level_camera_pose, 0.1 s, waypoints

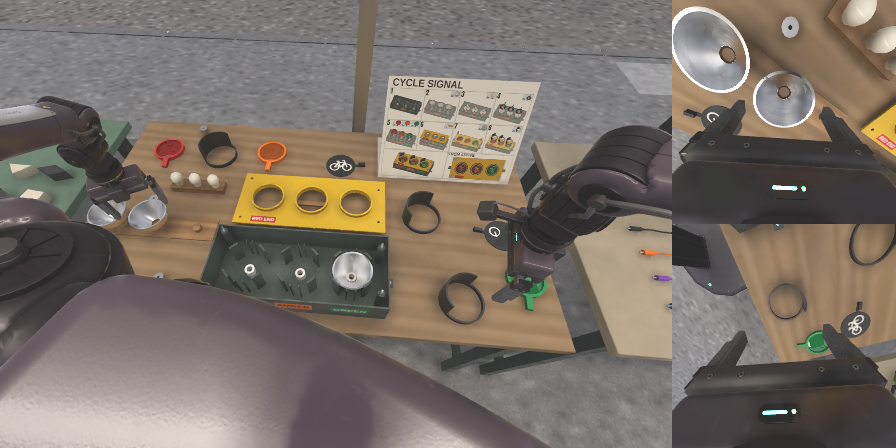R 313 516 225, 0 100 0, 30 0 95, 110. L -523 640 455, 0 100 0, 91 0 42, 110. Base. Camera 746, 0 85 53, 100 0 0
R578629306500600500530500595110 L369660364500600500591500542110 B500500500

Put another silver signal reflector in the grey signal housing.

R578629306500600500529500596110 L369668364500600499591500542110
